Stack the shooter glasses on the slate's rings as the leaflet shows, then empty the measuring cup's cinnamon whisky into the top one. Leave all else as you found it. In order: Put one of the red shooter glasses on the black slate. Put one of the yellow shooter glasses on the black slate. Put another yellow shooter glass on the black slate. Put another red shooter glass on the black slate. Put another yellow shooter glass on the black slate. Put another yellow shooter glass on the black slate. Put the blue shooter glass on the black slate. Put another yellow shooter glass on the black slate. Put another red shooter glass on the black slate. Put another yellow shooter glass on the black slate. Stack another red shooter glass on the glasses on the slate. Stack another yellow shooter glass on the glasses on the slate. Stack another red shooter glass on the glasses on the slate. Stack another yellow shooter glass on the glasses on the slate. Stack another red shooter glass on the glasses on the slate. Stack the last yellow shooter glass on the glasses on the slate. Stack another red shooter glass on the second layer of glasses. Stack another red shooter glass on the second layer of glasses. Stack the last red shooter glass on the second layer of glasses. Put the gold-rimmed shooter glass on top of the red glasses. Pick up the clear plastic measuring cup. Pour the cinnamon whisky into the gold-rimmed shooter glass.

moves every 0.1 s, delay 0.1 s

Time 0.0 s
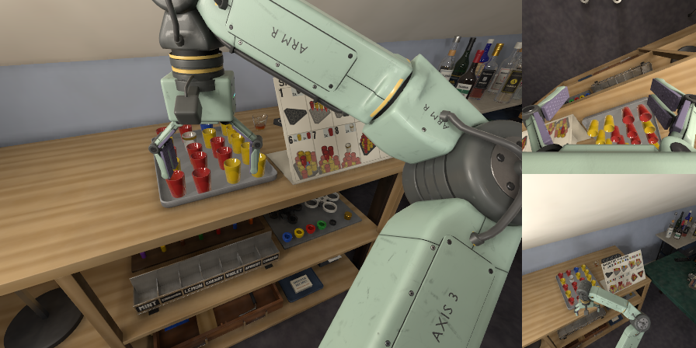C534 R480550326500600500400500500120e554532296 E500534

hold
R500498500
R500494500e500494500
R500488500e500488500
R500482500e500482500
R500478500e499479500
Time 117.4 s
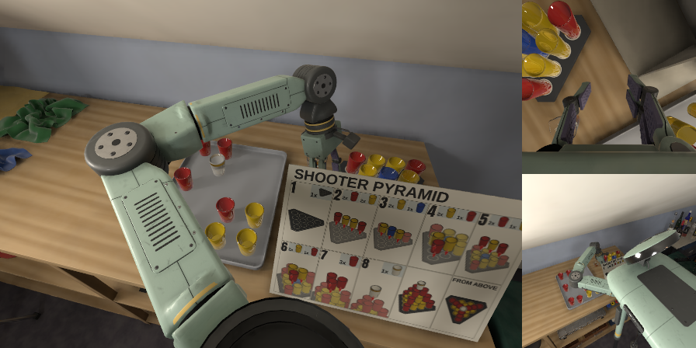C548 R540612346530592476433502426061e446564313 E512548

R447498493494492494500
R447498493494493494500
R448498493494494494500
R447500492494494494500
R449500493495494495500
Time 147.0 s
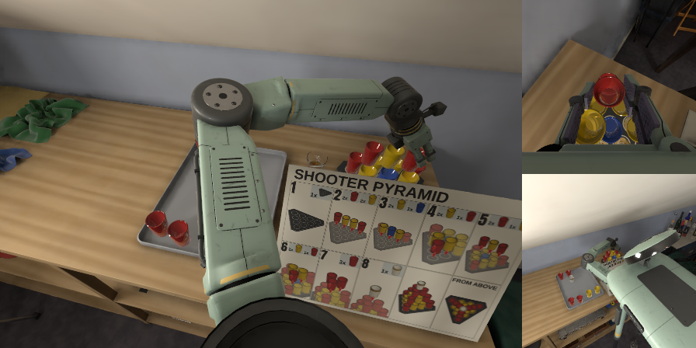C548 R607609370562576518528500404047e484553330 E512548

hold
hold
hold
R498495499
R494487498
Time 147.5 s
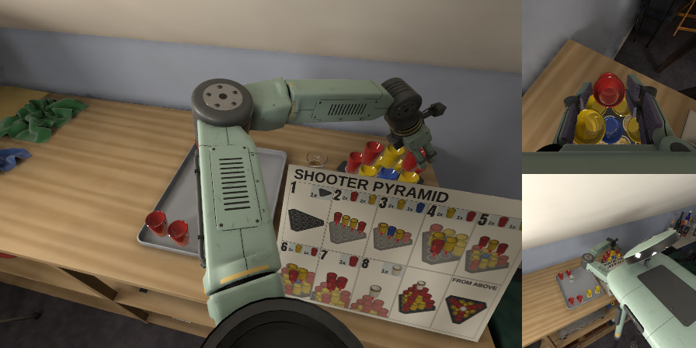C548 R607609369562576518528500404057e484553330 E512548

R489476497
R485468495
R478469493499504501500
R472478490499512503500
R463488488499516504500
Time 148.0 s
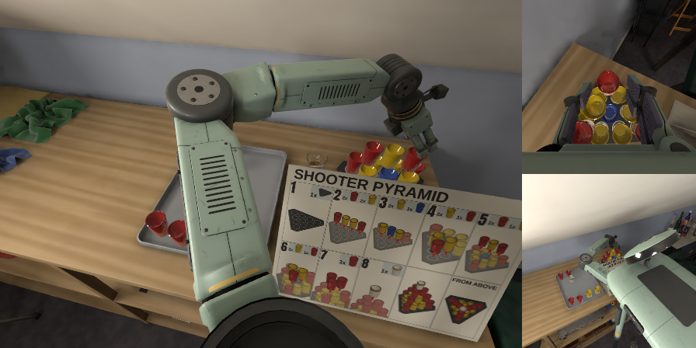C548 R599596367562577516524500403057e477548327 E512548

R453493486499518502500
R448496486499516501500
R444496486499514501500
R446496486500512502500
R445496486500511504500
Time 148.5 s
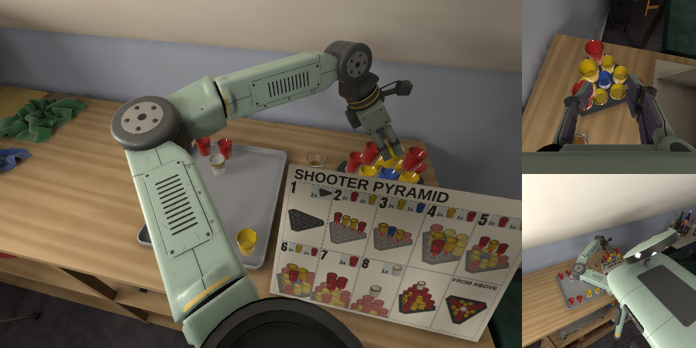C548 R574592360561579499497500400057e459555320 E512548

R443496486500510506500
R445497485500509507500
R445500483500508508500
R445502482500508509500
R446504480501508509500
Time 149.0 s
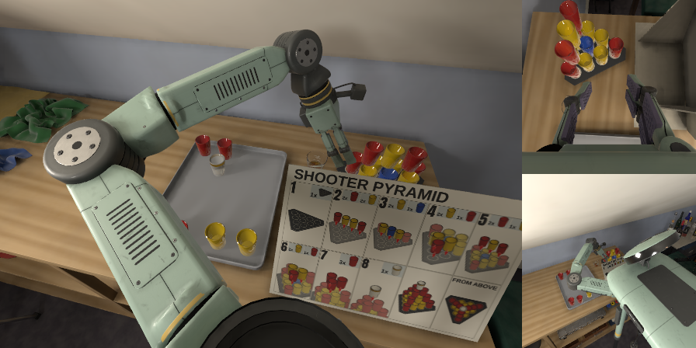C548 R545590351551585491481501402057e442557308 E512548

R447506478502507510500
R448510476502507510500
R449513474502507510500e477495465
R450515473502506509500e478498463
R452517473502506509500
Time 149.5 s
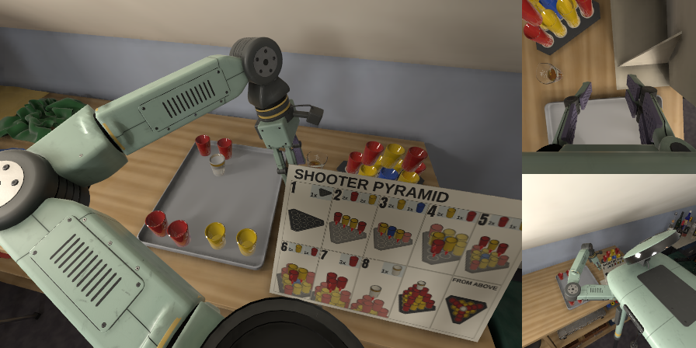C548 R518595339535593490469501405057e429556291 E512548

R452519473502506509500
R452520472502506508500
R452520473502506507500
R452521475501505506500
R454520479501505505500
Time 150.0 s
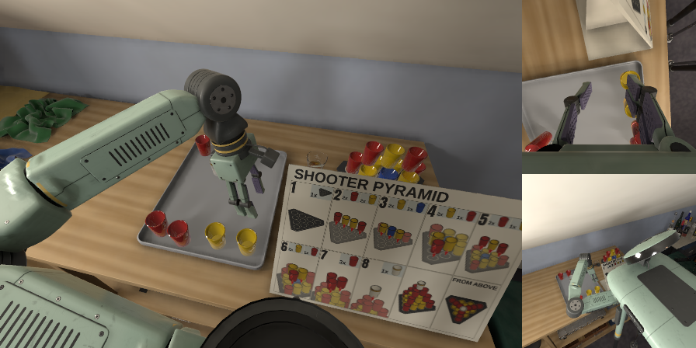C548 R493604325522597491460501408057e418560269 E512548

R457517483501504504500
R464513488501504503500
R470510493
R481507496500502502500
R491503498
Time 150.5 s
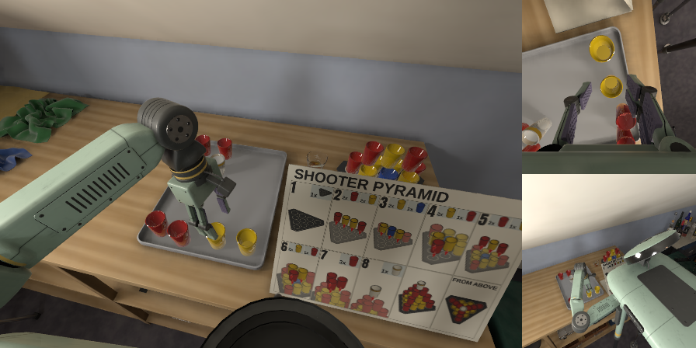C548 R474612318517598492455501411057e414567250 E512548

hold
hold
hold
R500508501500500500504
R500517502
R500523502
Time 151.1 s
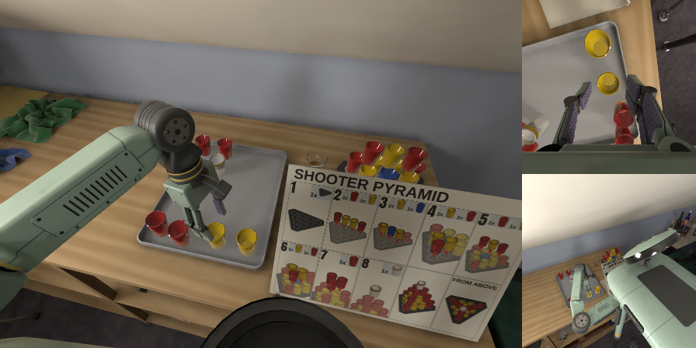C548 R472613318516598492454500411057e414567249 E512548

R500523501
R499521500500499501500
R500516500
R500509500
hold
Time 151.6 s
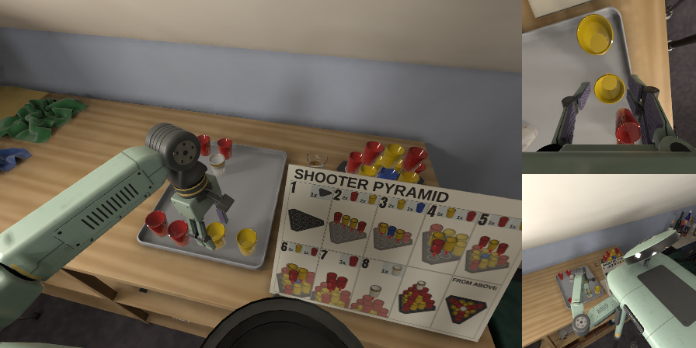C548 R472624318515598492454500411061e413573249 E512548

hold
hold
R500499500500500500479
hold
R500500500
hold
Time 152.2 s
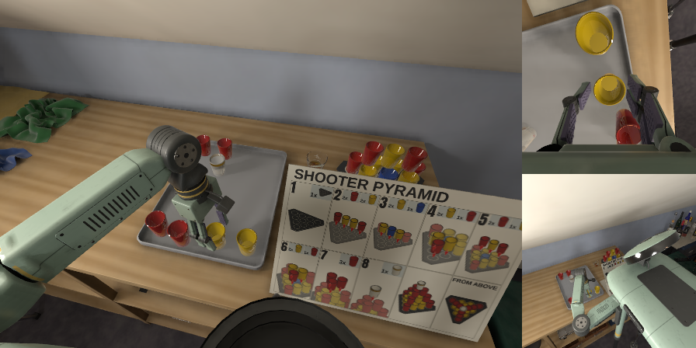C548 R472625318515599492455500411059e413573248 E512548

hold
hold
hold
R500500500500500500493
R500495500
R500486500
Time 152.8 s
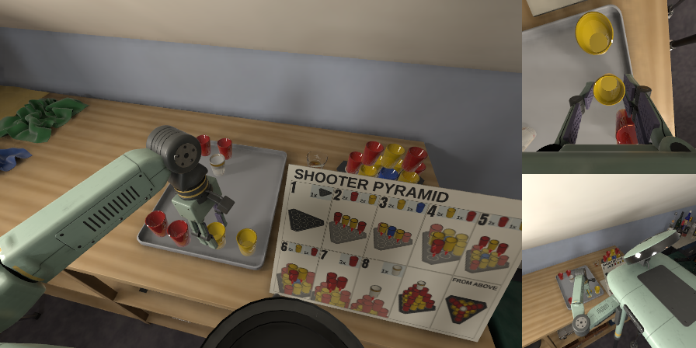C548 R472625318515599492455500411046e413573248 E512548

R501475500
R501466501
R504464502500497500500
R507469503500492500500
R510478505500487500500
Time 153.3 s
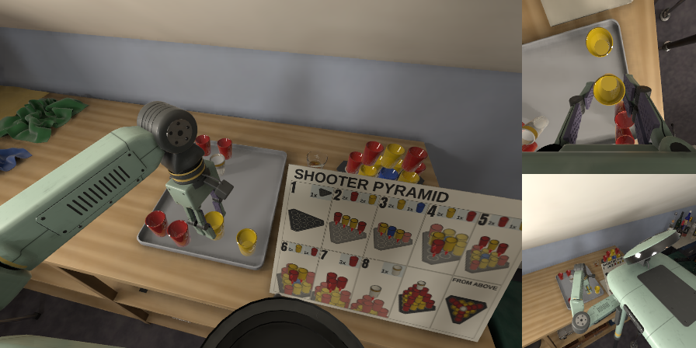C548 R473613319515599492455500411046e414566250 E512548

R512486506500483499500
R513493507500481499500e503484504
R514497507500481500500e503486506
R515499509500481500500e503488509
R516500511500481500500
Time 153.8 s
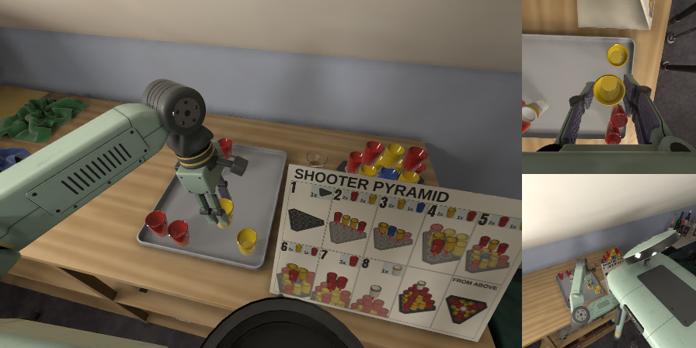C548 R479604322517599497484499401046e415558253 E512548

R518502513500481500500
R520503515501481500500
R522504517501481500500
R524504519501481499500
R527505522500481499500
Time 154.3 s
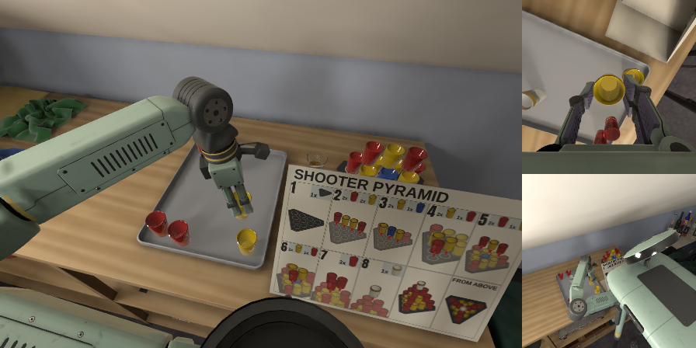C548 R488606328516599502516500401046e418551262 E512548

R531505525500481500500
R536506527500481500500
R541505528501481500500
R546504529501482500500
R548503528501484500500e529502550
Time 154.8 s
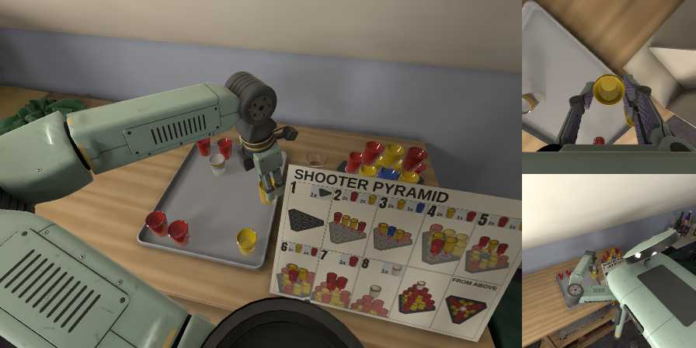C548 R507609342515599508552499414046e427544282 E512548

R550501525501485500500e532507549
R550498522501487500500
R551496518501488500500
R552494515501489499500e539505538
R554493513501489499500e542508537
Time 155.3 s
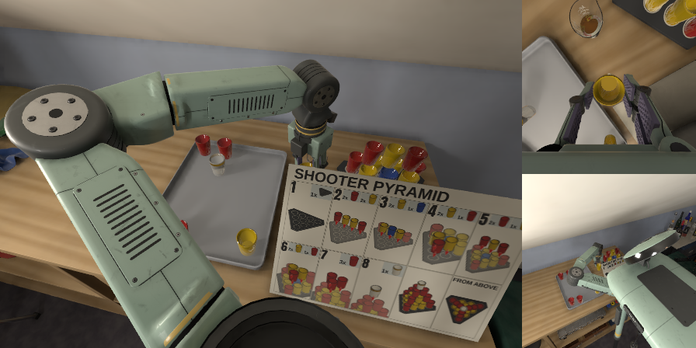C548 R532609355511599512572500431046e446542306 E512548

R554493510500489500500e546501532
R555492507500489500500
R554491503501489500500
R550492500501490500500e544505520
R546493497501491499500e541510518
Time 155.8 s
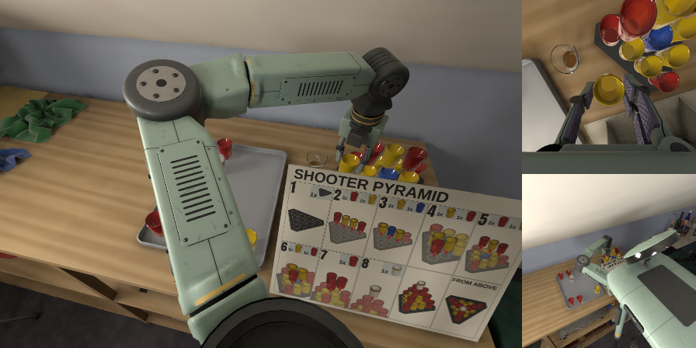C548 R561605360508599514585500447046e470542322 E512548

R538496494500491499500
R528497493501493500500
R518498493500495500500
hold
R501500499
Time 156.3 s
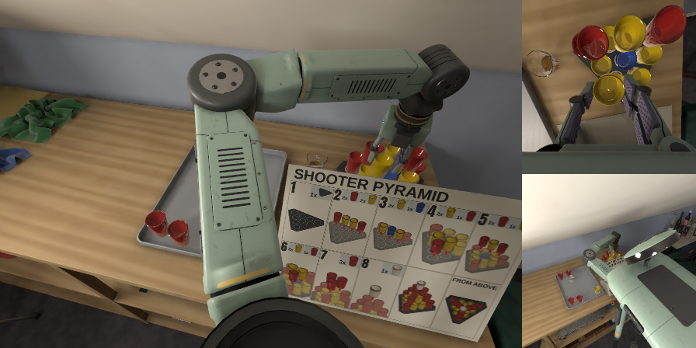C548 R579603357506599516591501459046e487543328 E512548

R500500500
hold
hold
R504501505
R509503509501501500500
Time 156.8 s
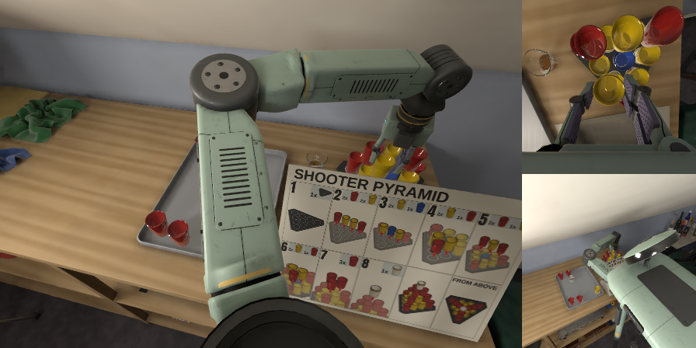C548 R579603357507599515592500460046e487543328 E512548

R512507511
R511509511
R507508507500500499500
R502507502
R500506500
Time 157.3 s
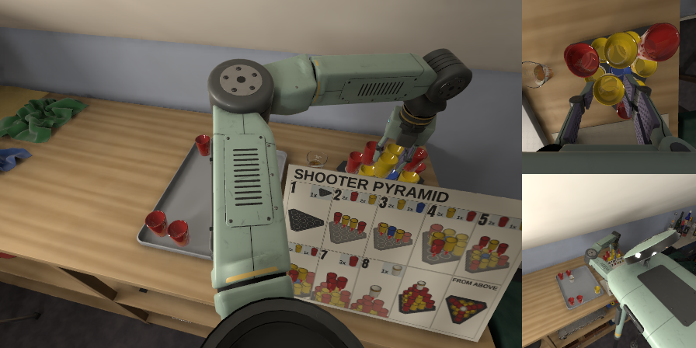C548 R584607361507598516591500459046e492546329 E512548

R500504500
R500502500
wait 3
R500501500500500500511
hold
hold
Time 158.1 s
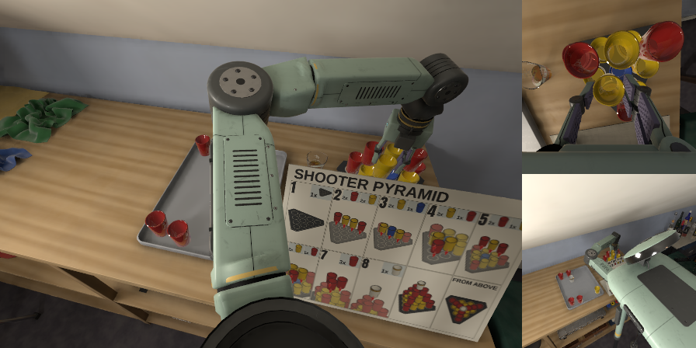C548 R584608362507598516591500459046e492547330 E512548

hold
R500498500
R500490499
R497482499
R489477501501501500500
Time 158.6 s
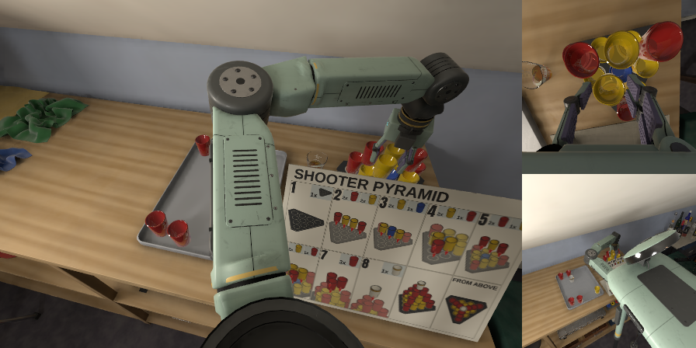C548 R584608362507598516591500459057e492546330 E512548

R479478505502501499500
R466487510502501499500
R455497514503502499500
R449504517503502499500
R448505517502502499500
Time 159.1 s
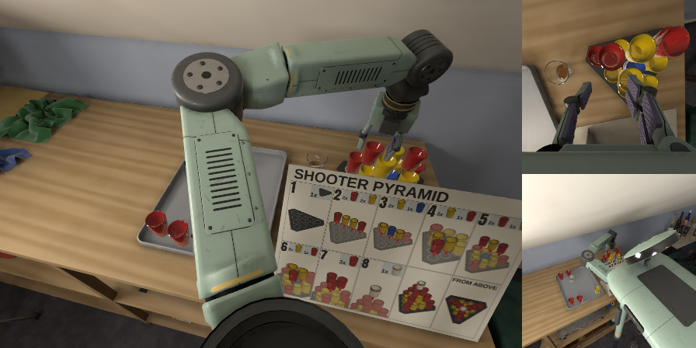C548 R573599364509598519591500458057e479542326 E512548

R448505518502501499500
R449505517502501499500
R448506517502500499500
R449505517502500499500
R449505517502500499500
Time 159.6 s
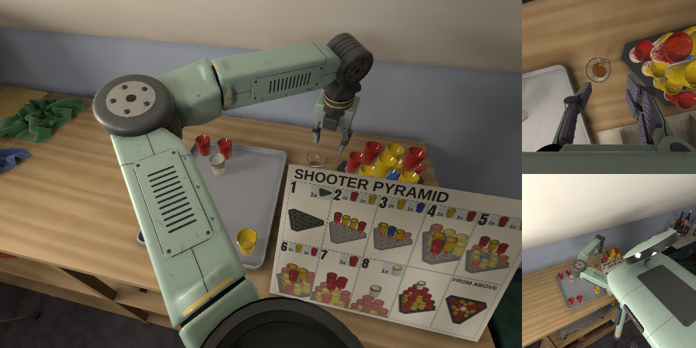C548 R543602374512596523589500455057e457546316 E512548

R448505518502501499500
R450505517502501500500
R448506517502500500500
R448506518502500499500
R448506518502500499500e480515483
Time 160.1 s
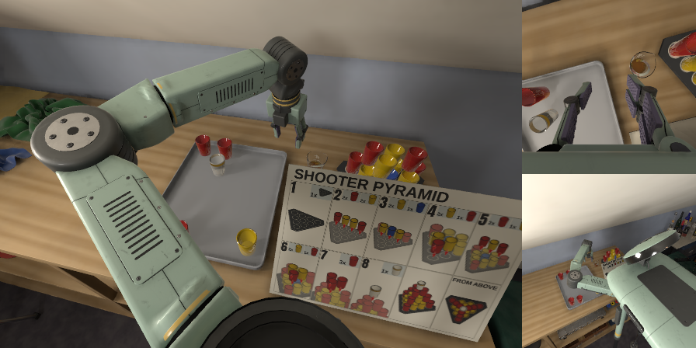C548 R516605383514595527589500454057e441552306 E512548

R448507518
R449507517502500500500
R451507517
R450508517501500500500
R455508515501500500500
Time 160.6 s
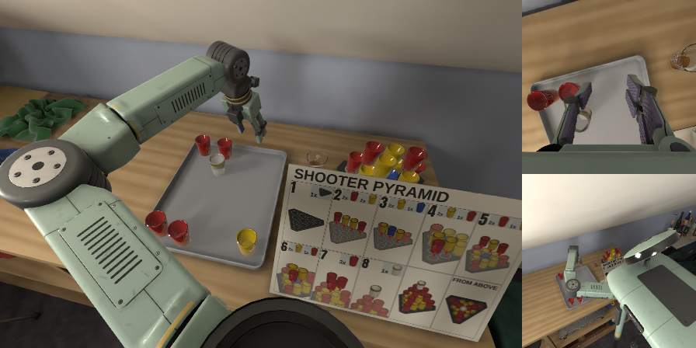C548 R489608392515594529589500454057e432559298 E512548

R460508513
R469506510501500500500
R477505508
R489503504501500500500
hold
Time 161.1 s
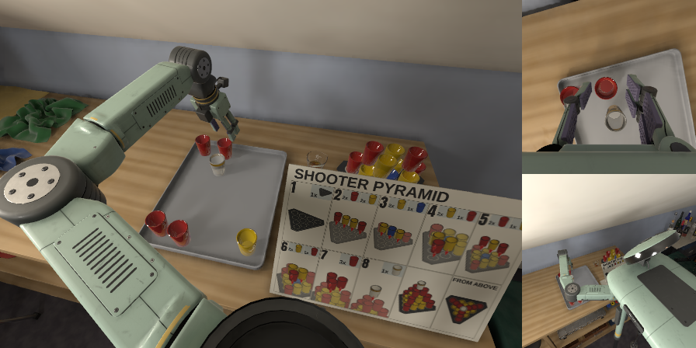C548 R470611398516594530589500453057e430563295 E512548

R500500500
hold
R500501500500500500504
R500508500
R500516499499499500500
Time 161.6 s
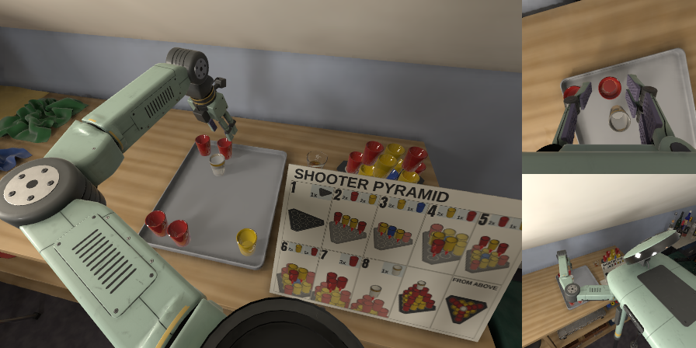C548 R469612399516594531589500453057e430563295 E512548

R500523499
R500524500
R500521500
R500516500
R500509500
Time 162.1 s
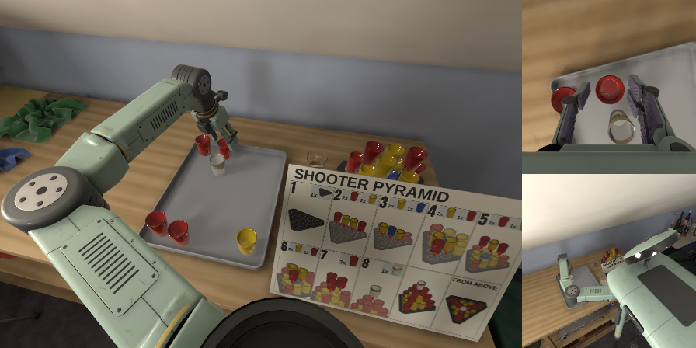C548 R469622398516594530589499454061e429568295 E512548

hold
hold
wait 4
R500500499
hold
hold
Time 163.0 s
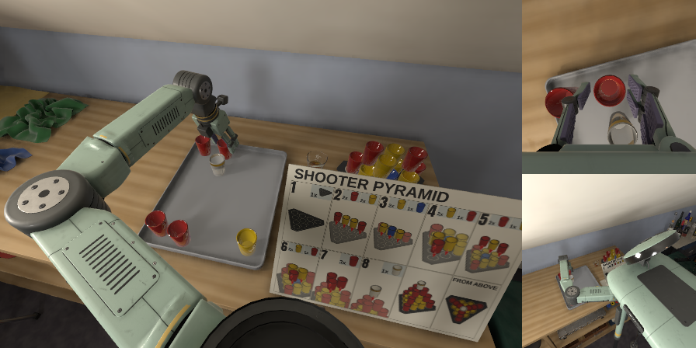C548 R469625398516594530589500454061e429569295 E512548

hold
R500500500500500500479
hold
hold
hold
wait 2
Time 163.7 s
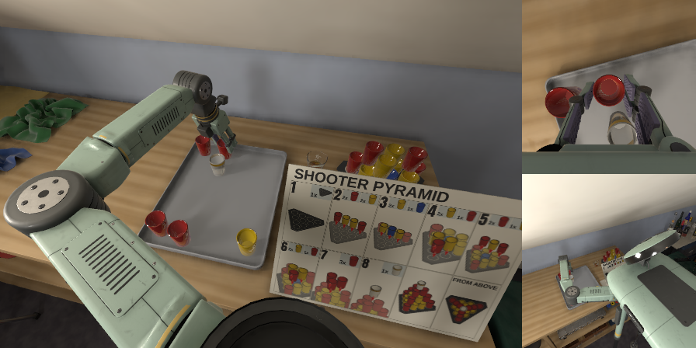C548 R469625398516594530589500454047e429569295 E512548

hold
R500500500500500500492
R500495500
R500487500
R503476499
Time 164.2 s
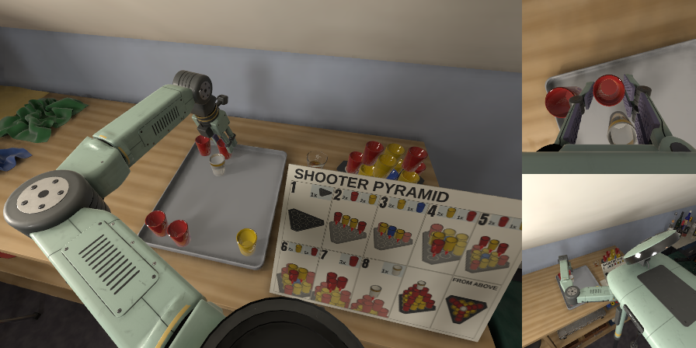C548 R470624398516594530589500454046e429569295 E512548

R506468497500499501500
R517470492500497500500
R532479484500494500500
R543489478500492500500
R547493476500492500500
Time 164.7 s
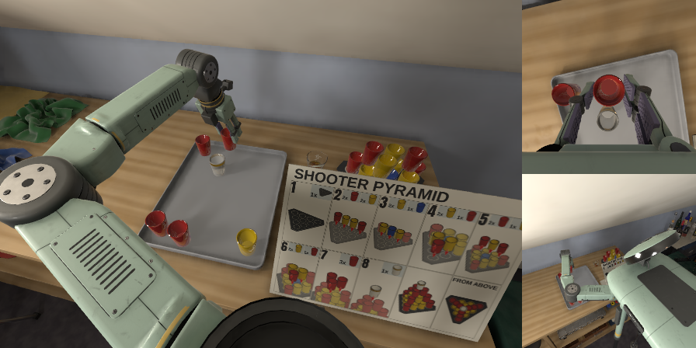C548 R477611395514594531591500458046e430561294 E512548

R547496475500494500500e505491505
R547497476500496500500
R548497476499497499500
R547497476499497499500
R549496475
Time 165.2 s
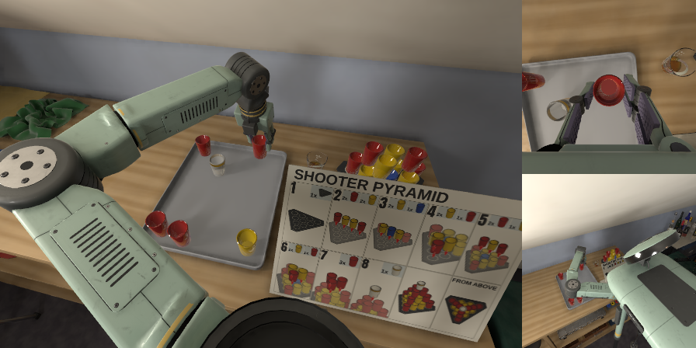C548 R499609383510594533595501468046e433555297 E512548

R548496475500499500500
R548496475500499500500
R546496475
R548496474499499500500
R548496474
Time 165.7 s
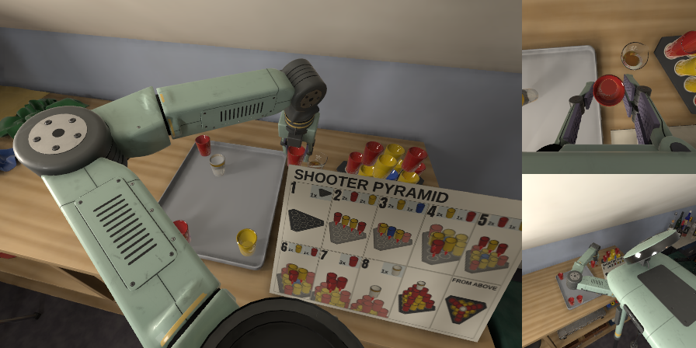C548 R527607369509594533596501471046e442549305 E512548

R548495475500499499500
R547495475500499499500
R547496475500499500500
R548496475
R549496476500499500500e542502523
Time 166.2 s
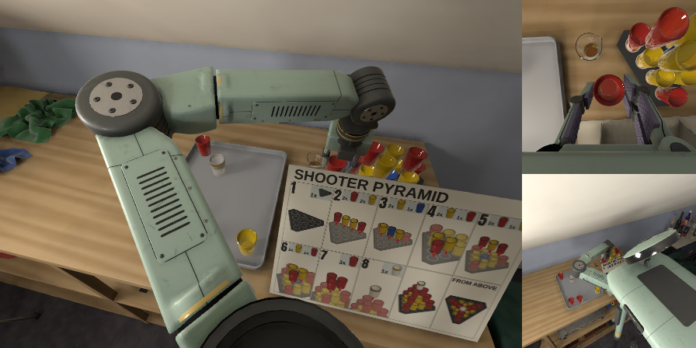C548 R551605356509594533596500473046e458543316 E512548

R547496479e542513524
R546498481500499499500
R542498484
R535498487
R527498492500499500500
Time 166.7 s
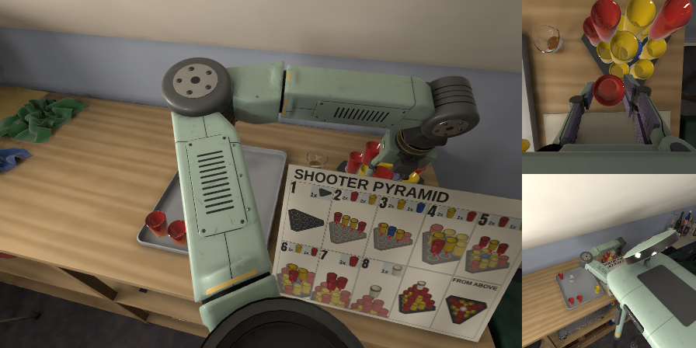C548 R576603345508594533597500475046e480544326 E512548

R517499496
R508500498
R502500500
hold
hold
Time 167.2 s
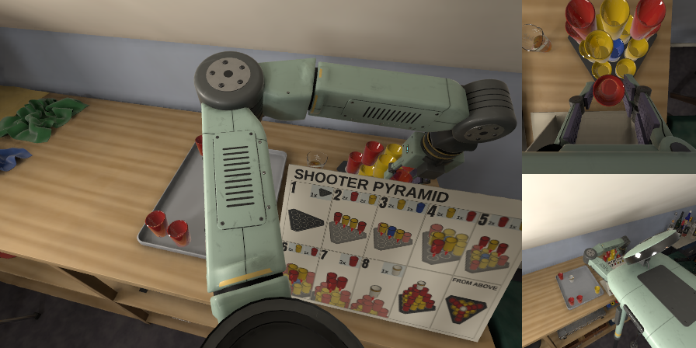C548 R584603343508594533597500476046e489543328 E512548

R504502505
R509504510
R511507512500500499500
R510508511500501499500
R506508507
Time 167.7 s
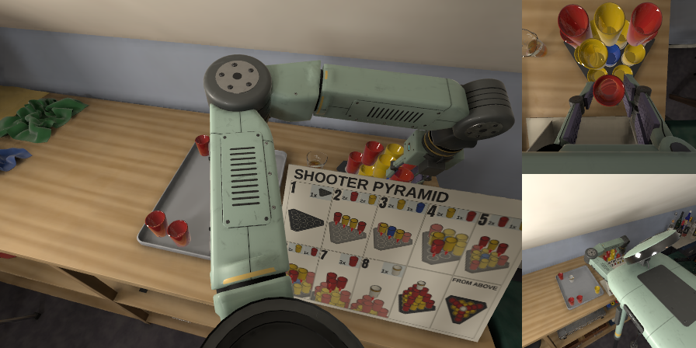C548 R587605346508594533597500476046e492544329 E512548

R503508503
R500506500
R500504500
R500502500
R500501500
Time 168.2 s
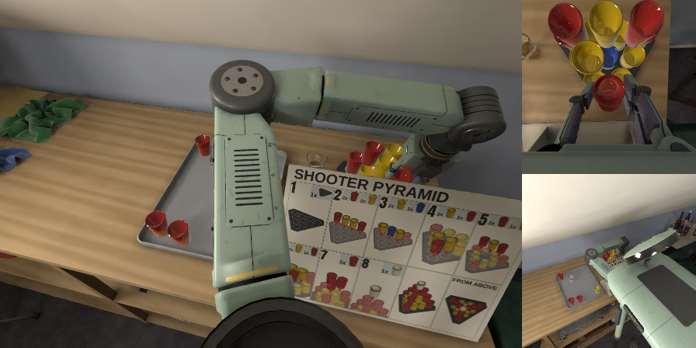C548 R589608348509594533597500475046e493546330 E512548

hold
hold
R500501500500500500511
hold
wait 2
R499495499
